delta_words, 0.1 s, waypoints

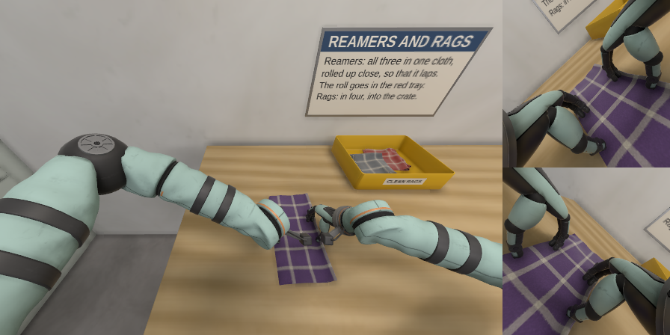R 182 474 294, -14 99 0, -14 -2 99, 50, tips 13 8 105, 18 70 105, 3 71 105. L 76 475 291, 14 99 -1, -13 1 -99, 50, tips 13 -8 104, 18 -71 105, 3 -71 105. Base. Head 0 30. Camera 490, 0 64 77, 100 0 0

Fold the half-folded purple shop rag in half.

R right 1 down 4 tipaway 0 close 1t500500500i500500500m500500500 L down 3 tipaway 0 close 1t500500500i500500500m500500500 B500500500 E500499
